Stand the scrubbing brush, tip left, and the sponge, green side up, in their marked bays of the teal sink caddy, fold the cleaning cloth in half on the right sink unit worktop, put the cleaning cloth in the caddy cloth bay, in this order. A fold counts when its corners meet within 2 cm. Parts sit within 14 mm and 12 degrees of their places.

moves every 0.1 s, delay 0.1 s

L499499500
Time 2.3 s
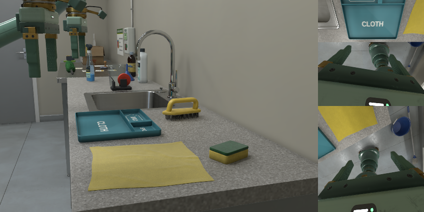C512 R442518420499600500504500400110e404473359 L435515525500600500503500400110e382483570

hold
R499499500 L500500500 B503500502
B506499504
B508499505
B510499507
B513499509
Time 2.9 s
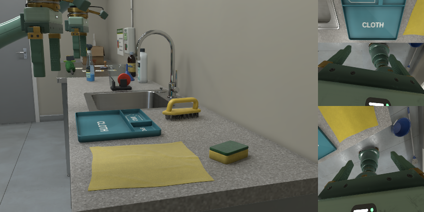C512 R445518421499600500505500400110e407473360 L437515526500600500504500400110e384483571

B516499510
L500500500 B518499511
B519498513
B521498514
B522498515
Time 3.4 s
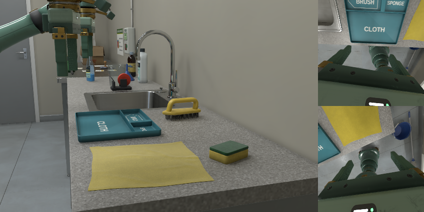C512 R455518425499600500509500400110e419473363 L443515531500600500508500400110e387483573

B523498516
R500500500 B525498516
B525498516
B525498516
B525498517
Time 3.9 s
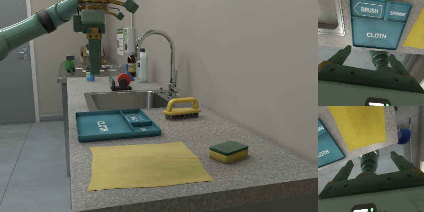C512 R469518433499600500515500401110e437473368 L451515537500600500514500401110e393483576

B525499517
B524499516
B523498515
B522498514
B521498513
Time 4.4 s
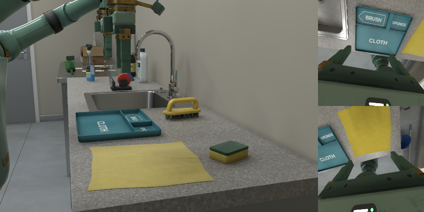C512 R483518442499600500521500402110e456473376 L458515545500600500520500402110e398483580

B519498512
B517499511
B515499510
B512499508
B509499507
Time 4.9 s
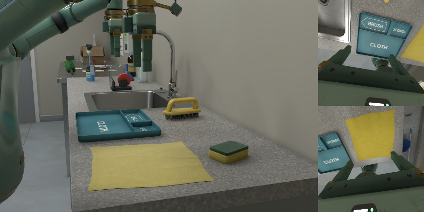C512 R493518449499600500526500403110e469473381 L464515551500600500525500403110e403483583

B507499505
B505500503
hold
hold
hold
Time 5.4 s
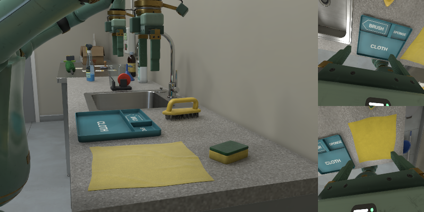C512 R497518451499600500527500404110e473473384 L466515553500600500526500403110e404483584

hold
hold
hold
hold
L504502500500500499500
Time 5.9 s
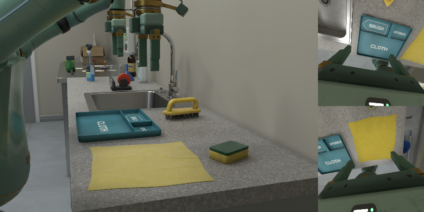C512 R497518451499600500527500404110e473473384 L466515553500600500526500403110e404483584

L512506502501499497494
L522511503502499495500
L531516504502498494494
L540521505502498492500
L545523507503498490493
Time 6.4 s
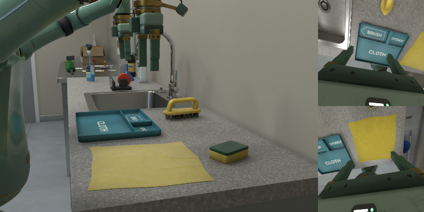C512 R497518451499600500527500404110e473473384 L475520554506600502528500404098e409487583

L547524507504498490500
L547524507503497489494
L548524507503497489500
L548524507504498489494
L547524507504498490500
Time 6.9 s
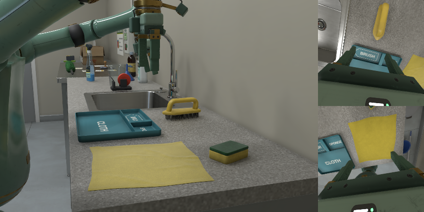C512 R497518451499600500527500404110e473473384 L501533557523597508532500405085e422498578

L545524507504498490500
L541524506503498491500
L537523505503499493500
L530522504
L522519503501500497497
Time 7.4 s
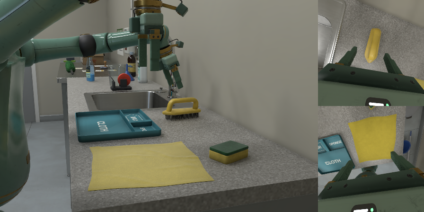C512 R497518451499600500527500404110e473473384 L524547560536592514535500406079e434508569

L514513502
L509507501
hold
L501500499
hold
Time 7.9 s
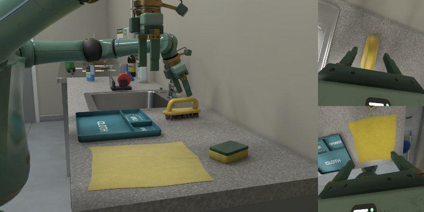C512 R497518451499600500527500404110e473473384 L532553561538591514535500406076e439511562

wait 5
L499498500
hold
hold
hold
L500502499500500500497
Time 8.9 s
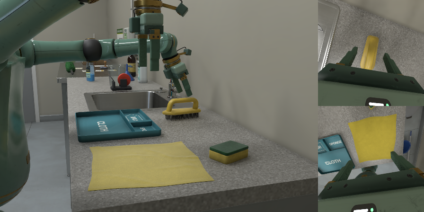C512 R497518451499600500527500404110e473473383 L532553561538591514535500406076e439511563

L500506499
L499511499500500500495
L499515499500500500489
L499517498
L499516498
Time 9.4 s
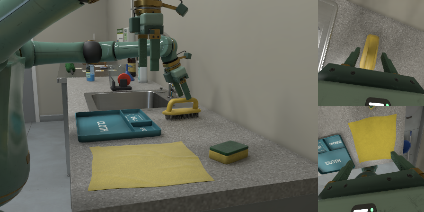C512 R497518451499600500527500404110e473473383 L532558561538591514535500406062e439514563

L499513499
L499508499
hold
L499500500500500500497
L500499500500500500460
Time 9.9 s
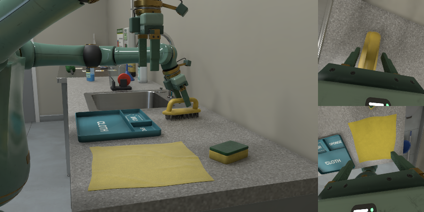C512 R497518451499600500527500404110e473473384 L532564560538591514535500406062e439517563

L500499500500500500460
L499499499500500500470
hold
hold
hold
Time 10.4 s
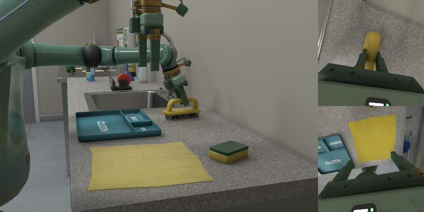C512 R497518451499600500527500404110e473473384 L532564560538591514535500406026e439517563

L500496500
L499491500
L498482499
L497476499500501500500
L494475498500506500500
L489478498500511500500
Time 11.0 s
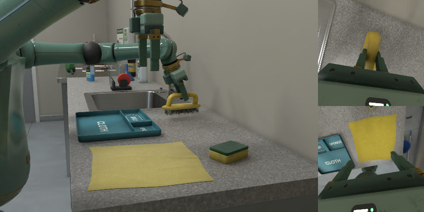C512 R497518451499600500527500404110e473473384 L531557560538591514535500406026e438514563

L482484496500519500500
L477491494500527500500
L473496493499532501500
L471498492499534501500
L469500492500535501500
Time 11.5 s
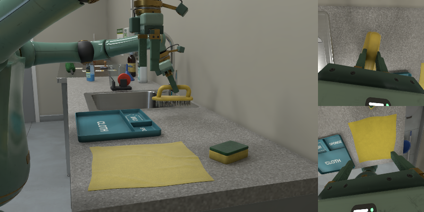C512 R497518451499600500527500404110e473473383 L521550558541591498495500400026e429514574

L468500492500536500500
L468500492499536501500
L468499492499535501500
L468499492499535501500
L467500493500535501500
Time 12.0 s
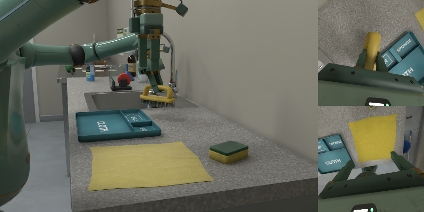C512 R497518451499600500527500404110e473473383 L504550554531591473434500424026e418518583

L467502493500532500500
L468504494499527500500
L471507495499520501500
L476509496500512501500
L483508497500506501500
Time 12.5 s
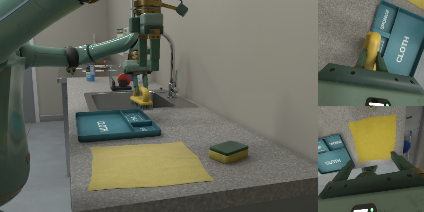C512 R497518451499600500527500404110e473473383 L488552551513591461405500468026e411520586

L490505498
L495502499
hold
hold
L498501499
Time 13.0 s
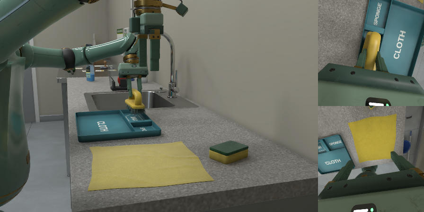C512 R497518451499600500527500404110e473473383 L483555550511591461404500473026e407522588

L497503498
L496506497e496500502
L496510497
L497513498501501499500
L499513499
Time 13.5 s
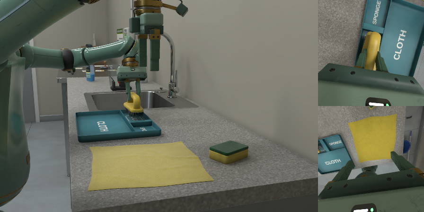C512 R497518451499600500527500404110e473473384 L481559549511591461404500473026e406522589

L499510500500500500500
L499506500
hold
hold
hold
R501501500500504500500 L500500499500500500530
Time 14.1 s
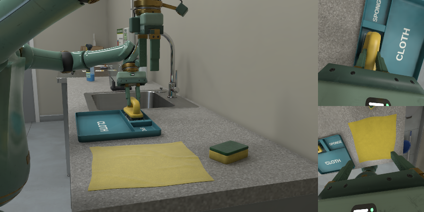C512 R497518451499600500527500404110e473473384 L481563549511591461403500474026e405525589

R504504500500509500500 L500499499
R509508499500516501500 L499495500
R512511499500523501497 L499490500
R515514500500528501500 L497483500
R517516500500532502500 L493477499501500500497
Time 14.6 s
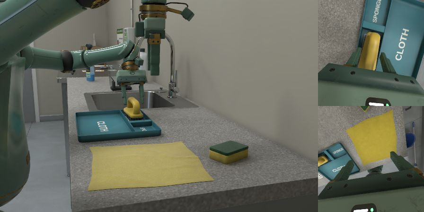C512 R500522451498600500504500400107e475476384 L481561549511591461404500474056e405524589

R518516500501534502500 L485474499504500501500
R519516500501534501497 L475475499506500502496
R519517499501534501500 L464478499508500503500
R518517500501534501500 L456481500510500503495
R518516500502534500500 L452483500511500504500
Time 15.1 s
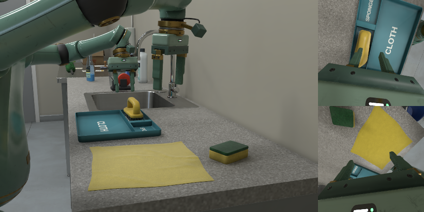C512 R511531451495600503443499418104e479483386 L470548548509595469404501473049e400516592

R518516500502535500497 L450484499511500504495
R519516500502535500500 L450484498511500504500
R519517500502534500500 L451484499511500505497
R520516500502534500500 L455486499509500505500
R520516500502534500497 L462488499508500504500
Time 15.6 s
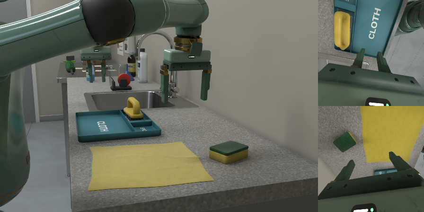C512 R521540452497600508405500470101e482491387 L444540549504599490404501473036e385508595

R520516500502534500500 L472491499506500503500
R520517500502534499500 L483494499504500502500
R520517500502534499500 L492497500
R520516500502534499497 L497499500
R520516500501533498500
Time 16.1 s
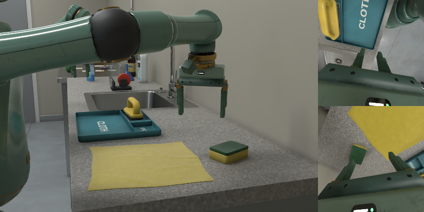C512 R533550452503599511406499534098e484499390 L431535548501600500404501473036e380504595

R520517499501531498500
R522519499501525498500
R522520499501518499500
R521520499500511499500
R518517500500505499500
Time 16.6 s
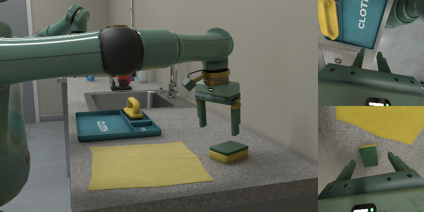C512 R544560451510599509436499576095e485506397 L431535549500600500404500473036e380504595

R513512500
R508508500
hold
hold
R500499499
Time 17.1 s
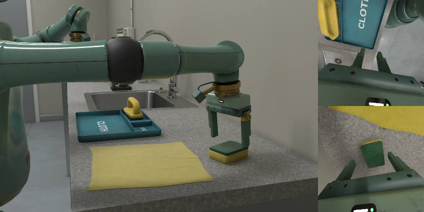C512 R551566451511599509439500579095e486510404 L431535549500600500404500473036e380504595

hold
hold
R500501501
R500503503500499499497
R500506506
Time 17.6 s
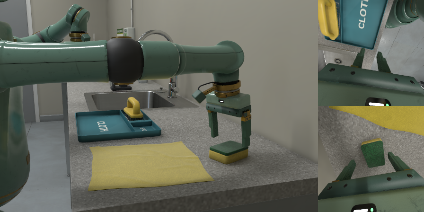C512 R551566451512599509439500579095e486510404 L431535549500600500404500473036e380504595

R501509506500499500496
R501512505
R500512504
R500510503
R500506501
